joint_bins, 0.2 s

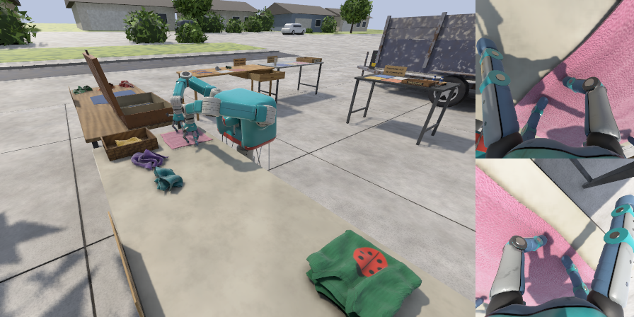R joints 105 95 -106 134 -84 69 60, 342 -350 19, 0 0 -100, -100 9 0, 37, tips 0 -25 123, 96 0 108, 0 25 123, -96 0 108. L joints 115 9 -89 83 -72 73 89, 358 -115 21, 0 0 -100, 100 -8 0, 37, tips 0 25 123, 94 0 110, 0 -25 123, -96 0 108. Torso joints 299. Base. Camera 892 1174 640, -50 -72 -49, -82 58 -1

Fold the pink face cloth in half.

127 128 128 127 127 127 128 74 128 128 128 128 128 128 128 128 128 128 128 128 127 127 127 128 127 127 128 75 128 128 128 128 128 128 128 128 128 128 128 128 128 128 128 128
